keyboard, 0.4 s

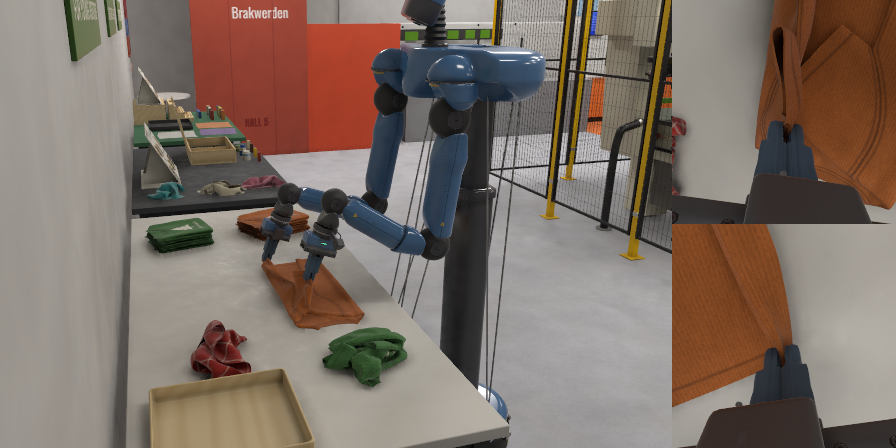R -231 753 1952, -34 93 -11, -89 -36 -28, 5. L -78 691 1642, -32 94 -10, 90 34 29, 4. Base. Camera 800, 0 31 95, 100 0 0

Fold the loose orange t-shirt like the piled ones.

R> d10 f7 w3 k2 j5 z2 L> d40 f32 w13 k2 j5 z2
